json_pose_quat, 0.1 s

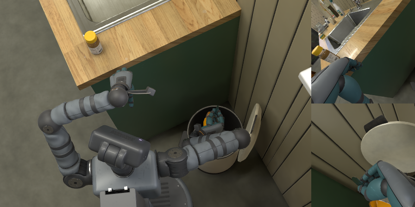R 343 -374 584, 93 -17 -33, -23 -96 -15, 0, tips 15 40 124, 20 52 125, 4 50 125, -12 49 120, -28 49 109. L 319 -52 1005, 0 0 -100, -100 0 0, 96, tips 15 12 123, 21 -106 124, 4 -106 125, -13 -107 122, -28 -104 102. Camera -308 -238 2508, 35 6 -93, -9 -99 -10
{"right": {"position": [0.343, -0.374, 0.584], "rotation": [0.007, 0.804, -0.141, 0.577], "gripper": 0.000, "thumb": [0.015, 0.040, 0.124], "index": [0.020, 0.052, 0.125], "middle": [0.004, 0.050, 0.125], "ring": [-0.012, 0.049, 0.120], "little": [-0.028, 0.049, 0.109]}, "left": {"position": [0.319, -0.052, 1.005], "rotation": [0.000, 0.707, -0.707, -0.001], "gripper": 0.096, "thumb": [0.015, 0.012, 0.123], "index": [0.021, -0.106, 0.124], "middle": [0.004, -0.106, 0.125], "ring": [-0.013, -0.107, 0.122], "little": [-0.028, -0.104, 0.102]}}

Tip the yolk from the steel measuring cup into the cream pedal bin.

{"right": {"position": [0.346, -0.357, 0.585], "rotation": [0.026, 0.813, -0.064, 0.578], "thumb": [0.018, 0.075, 0.104], "index": [0.019, 0.030, 0.114], "middle": [0.005, 0.035, 0.115], "ring": [-0.012, 0.047, 0.119]}, "left": {"position": [0.320, -0.052, 1.005]}}
